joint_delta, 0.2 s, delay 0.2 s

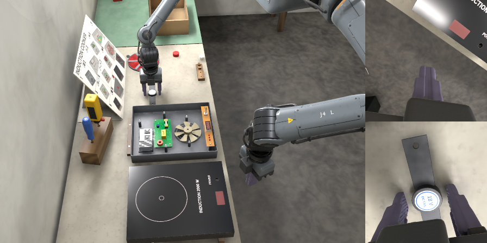R joints 17 36 -55 65 -44 -36 9, 349 -301 795, 0 0 -100, 97 -24 0, 56. L joints -21 80 -22 122 -55 -31 122, 221 400 1014, 0 0 -100, 17 -99 0, 0. Torso joints 680. Base. Camera 595 902 1900, -21 -65 -73, -95 31 0

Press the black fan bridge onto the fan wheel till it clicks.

R500500500499500500499460
